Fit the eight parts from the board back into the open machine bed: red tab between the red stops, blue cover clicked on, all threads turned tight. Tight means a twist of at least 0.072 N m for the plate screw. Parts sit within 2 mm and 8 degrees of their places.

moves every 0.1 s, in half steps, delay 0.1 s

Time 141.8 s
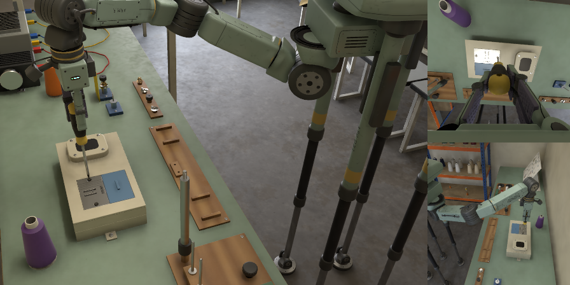C538 R430645457500600500464500593031e485611524

R504500497500610498500
R503500495500610498500
R503500495500608498500
R503500495500608500500
R501500496500610498500
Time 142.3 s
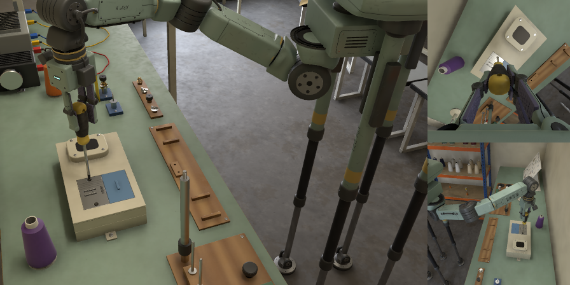C538 R431645456500600500558500581031e486607524

R501500494500610498500
R501500494500610498500
R499500494500608500500
R499500496500600500500
R498496498498560498500
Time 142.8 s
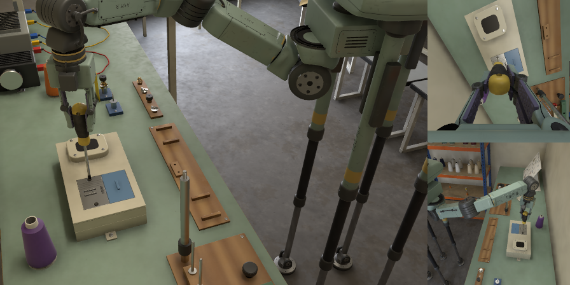C538 R431645455500600501600500494031e488603522

R500492500498512498500
R502492502498452500500
R503496504500406500500
R501500506500384500500
R501500504500380500500
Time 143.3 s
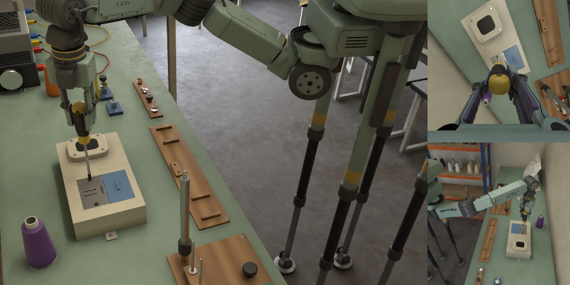C538 R431644455500600500600500502031e488603522

R499500506500380502500
R499500506500380500500
R497500507500380500500
R497500505500378500500
R496498503500382500500
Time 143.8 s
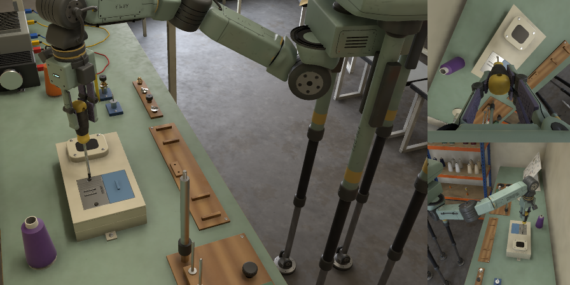C538 R431645456500600500543500590031e486608524

R494498501500380500500
R494500501500378500500
R496500501500378500500
R496500501500380500500
R496502501500384500500
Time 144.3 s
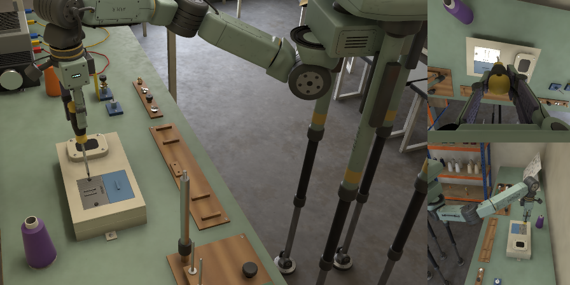C538 R430644457500600500440500580031e484611523

R498502500500420500500
R500502500500456500500
R500502498500482500500
R497500496
R497500494
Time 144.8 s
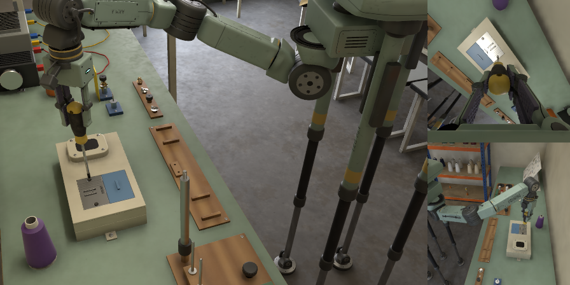C538 R429645457500600500404500528031e483613522

R499500494
R500500498
R501500504
R501500506
R503500506
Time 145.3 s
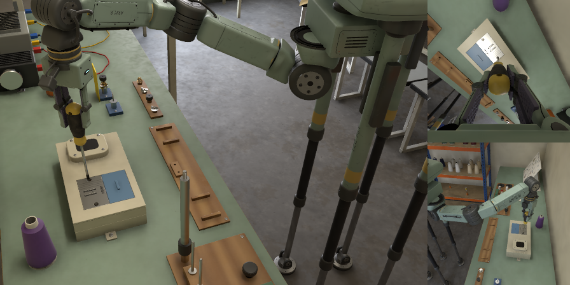C538 R429645456500600500404500528031e483613522

R500500502
R500500498
R499500494
R499500494
R500502498
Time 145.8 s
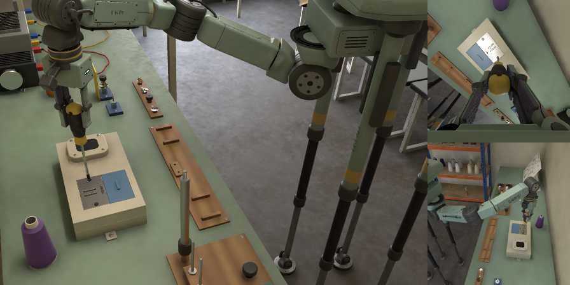C538 R429645456500600501404500528031e483613522

R500504502
hold
R500500502498500500500
hold
hold
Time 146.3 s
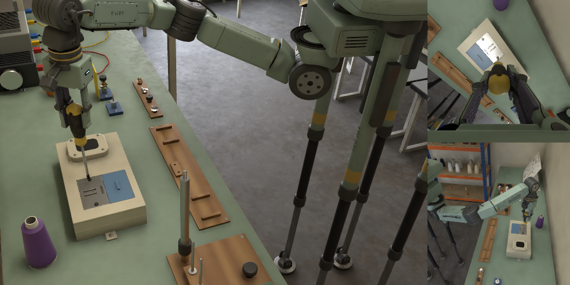C538 R429646456500600500404500528031e483614522

R502500502500544500500
R504500501500588500500
R504500501500606500500
R504500501500610500500
R504500499500610500500
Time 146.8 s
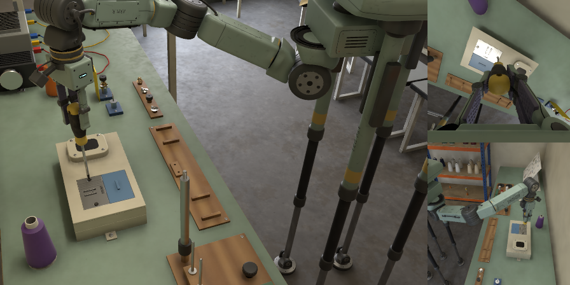C538 R430646457500600500430500571031e484612523

R504500499500608500500
R504500497500608500500
R504500497500610500500
R504500497500610500500
R503500495500608500500
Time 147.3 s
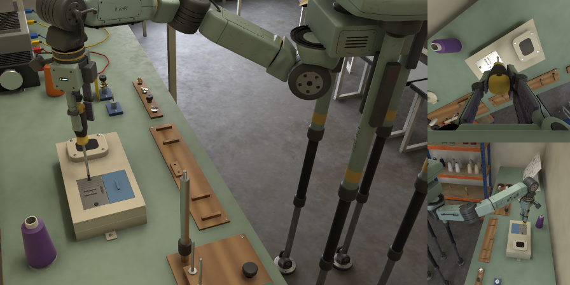C538 R431646456500600500523500597031e486609524

R503500495500610500500
R501500496500610500500e504492497
R501500496500610498500
R499500494500610498500
R499500494500608500500
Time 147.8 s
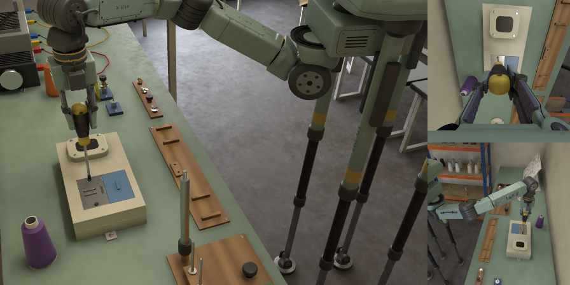C538 R431646455500600500594500533031e487606523

R499500496500600500500
R500496498498560498500
R500492500498512498500
R500492500500452500500
R501496504500406500500
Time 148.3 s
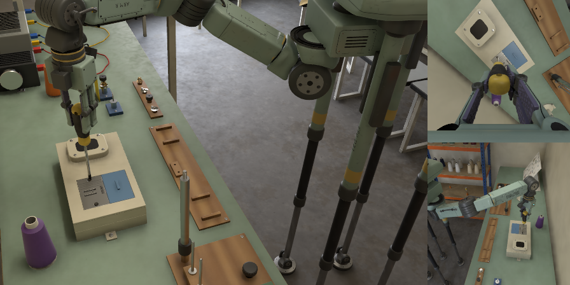C538 R431645454501600500595499470031e488603522

R503500506500384500500
R501500506500380500500
R499500504500380500500
R499500504500382500500
R497500507500380500500
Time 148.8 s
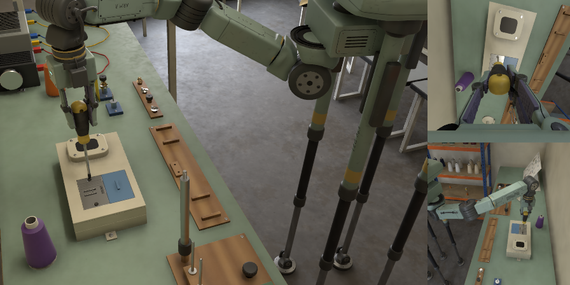C538 R431644456501600500578500563031e487607523

R497500505500380500500
R497498505500378500500
R496500503500380500500
R494500501500380500500
R494500499500378500500
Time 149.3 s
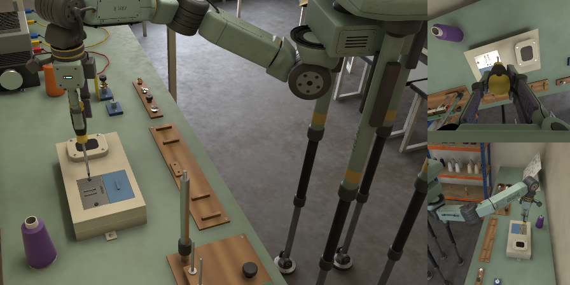C538 R430644457500600500479500598031e485610523

R495500495500380500500
R495500495500386500500
R497502496500420500500
R498504498500454500500
R500502500498482500500
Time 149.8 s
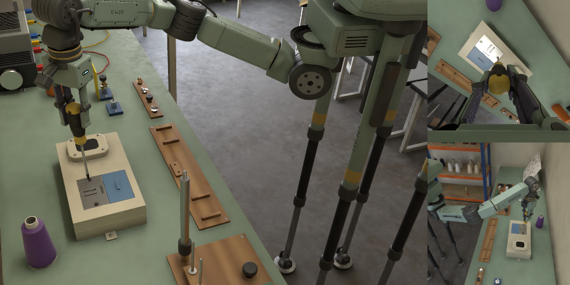C538 R429645456500600501407500536031e483613521

R501500504
R501500506500500500500
R501500506
hold
R500500498
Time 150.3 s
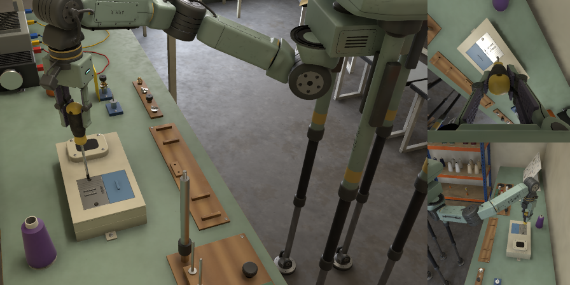C538 R429645457500600500404500528031e483614523

R499500494
R499500494
hold
R500498502
R501500506
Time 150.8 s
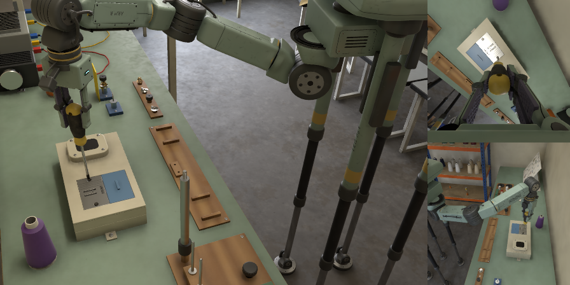C538 R429645456500600501404500529031e483614521

R503500506
R500502502
R500504498
hold
hold
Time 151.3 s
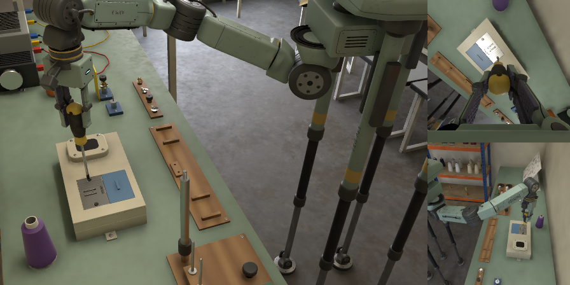C538 R429646457500600500404500529031e483614523

hold
hold
hold
R502500502500544500500
R504500501500588500500
R504500501500606500500
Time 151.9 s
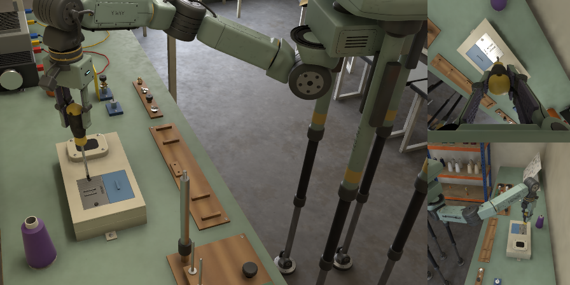C538 R429646456500600500408500540031e483614523

R504500501500608498500
R506500499500610498500
R506500499500608500500
R506500497500608500500
R504500497500610498500
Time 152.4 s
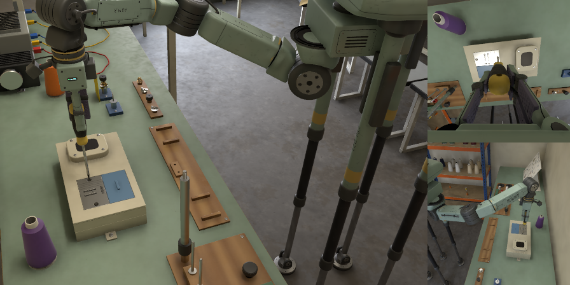C538 R431646457500600500482500598031e485610524

R503500495500610498500
R503500495500610498500
R503500493500610500500
R501500494500610498500
R499500494498610498500
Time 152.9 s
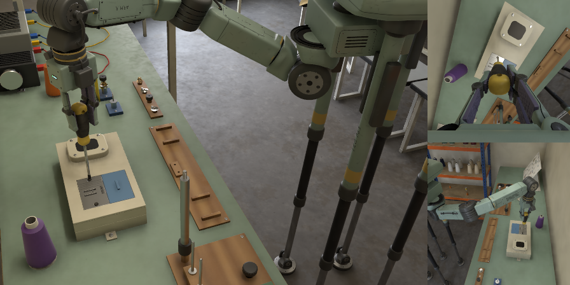C538 R431646456500600500573500568031e487607523

R499500494498608498500
R499500494500608500500
R499500494500602500500
R498496498498562500500
R500492500498510498500
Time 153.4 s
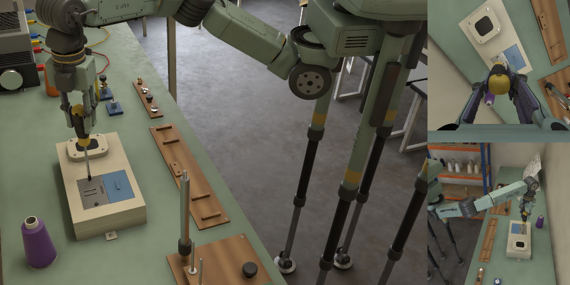C538 R431646454500600501597500476031e489603521

R500492502498452498500
R503496504500406500500
R501500506500384502500
R503500506500382502500
R501500506500380500500
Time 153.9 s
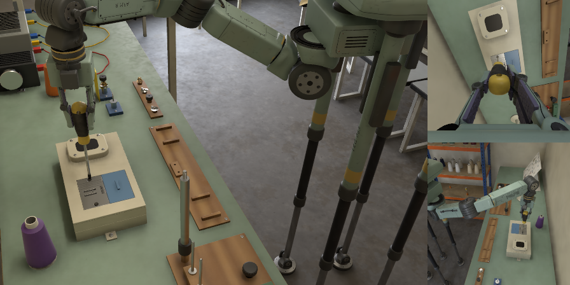C538 R431645455500600500597500524031e488604522

R499500506500382500500
R497500507500380500500
R497500505500380500500
R496498503500380500500
R496500503500380500500
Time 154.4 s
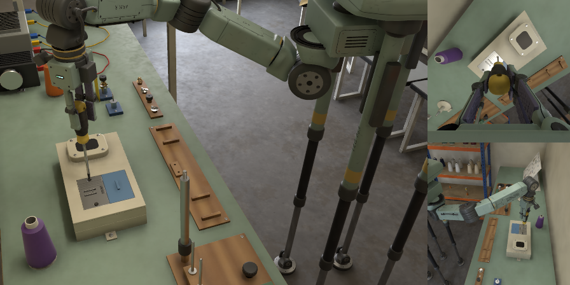C538 R431645456500600500522500598031e486609524

R494500501500380500500
R494500501500378500500
R496500501500378500500
R496500501500386500500
R498500500500418500500
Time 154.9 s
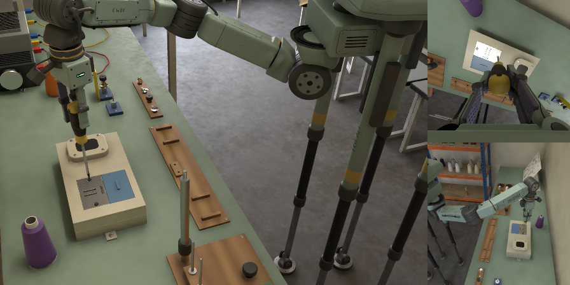C538 R430645457500600500423500564031e484612523

R498504500500456500500
R498502498500482500500
R499500496
R499500494
hold
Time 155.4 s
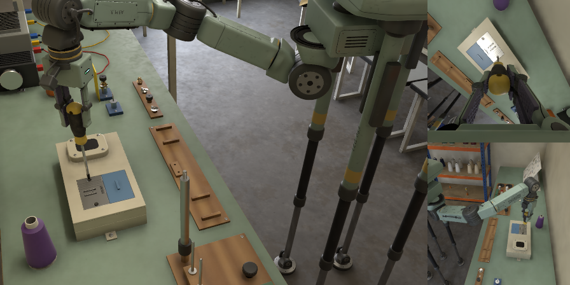C538 R429645456500600500404500528031e483614522

hold
R501500504
R501500506
R501500506
R500500502
